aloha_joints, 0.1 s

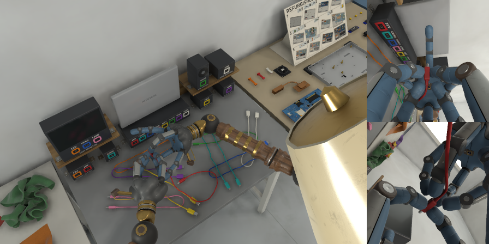R joints 35 32 -60 78 124 -67 -91, 697 68 191, -1 99 14, -3 -14 99, 5, tips 0 -14 161, 116 0 177, 0 10 161, -116 0 177. L joints 75 56 -122 126 -37 -28 -60, 669 76 192, 83 -55 -9, 39 46 80, 25, tips 0 22 179, 22 0 179, 0 -22 179, -22 0 179. Torso joints 351. Base. Camera 88 262 1184, 52 -30 -80, -55 -83 -5
[1.305, 0.975, -2.122, 2.194, -0.640, -0.494, -1.053, 0.13, 0.000, 0.022, 0.179, 0.022, 0.000, 0.179, 0.000, -0.022, 0.179, -0.022, 0.000, 0.179, 0.616, 0.551, -1.049, 1.361, 2.165, -1.171, -1.583, 0.03, 0.000, -0.014, 0.161, 0.116, 0.000, 0.177, 0.000, 0.010, 0.161, -0.116, 0.000, 0.177, 0.351, 0.000, 0.000, 0.000]

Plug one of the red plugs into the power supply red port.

[1.310, 0.962, -2.124, 2.193, -0.649, -0.499, -1.054, 0.13, 0.000, 0.022, 0.179, 0.022, 0.000, 0.179, 0.000, -0.022, 0.179, -0.022, 0.000, 0.179, 0.615, 0.550, -1.049, 1.362, 2.165, -1.170, -1.582, 0.00, 0.000, -0.005, 0.154, 0.117, 0.000, 0.177, 0.000, -0.004, 0.149, -0.116, 0.000, 0.177, 0.351, 0.000, 0.000, 0.000]
